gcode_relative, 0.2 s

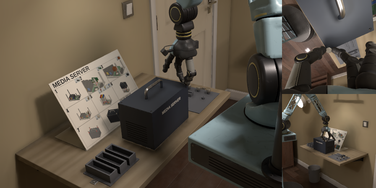R 537 -198 202, 0 0 -100, 94 -35 0, 16, tips 0 -21 175, 30 115 164, 0 18 177, -30 115 164. Base. Camera -271 776 796, 66 -59 -46, -70 -71 -8

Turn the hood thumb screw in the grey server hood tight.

G91 G1 X-0.4 Y0.7 Z-0.1 A0.2 B-0.1 C-21.9 S0.9
M100 (index) 0.0 -4.2 2.1
M100 (ring) 0.0 -4.2 2.1
